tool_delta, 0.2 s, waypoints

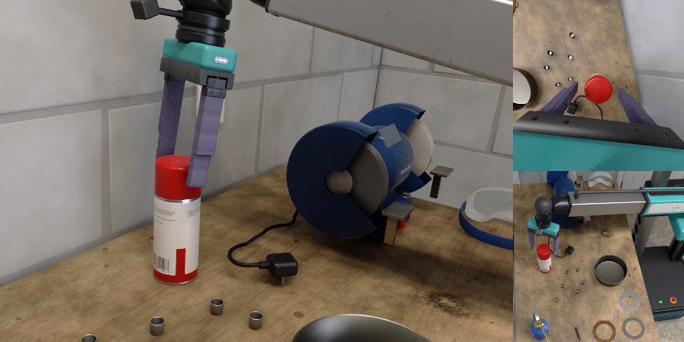R -90 208 650, -11 99 -7, -53 0 85, 99. Camera 376, 2 31 95, 100 -7 0

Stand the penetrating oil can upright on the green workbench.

R499500536500500500497
